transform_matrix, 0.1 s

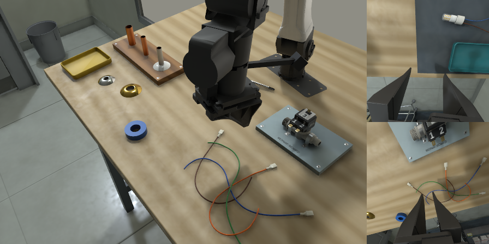R 331 -141 951, 9 0 -100, 2 100 0, 22. L 397 296 958, 0 2 -100, 1 100 2, 75. Camera 603 220 1385, -27 -66 -70, -89 45 -9
right matrix: -0.995 0.025 0.094 0.331 0.024 1.000 -0.002 -0.141 -0.094 0.000 -0.996 0.951; gripper: 0.022
left matrix: -1.000 0.005 -0.001 0.397 0.005 1.000 0.018 0.296 0.001 0.018 -1.000 0.958; gripper: 0.075

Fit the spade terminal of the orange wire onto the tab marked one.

right matrix: -0.991 0.037 0.126 0.316 0.037 0.999 -0.004 -0.106 -0.126 0.001 -0.992 0.936
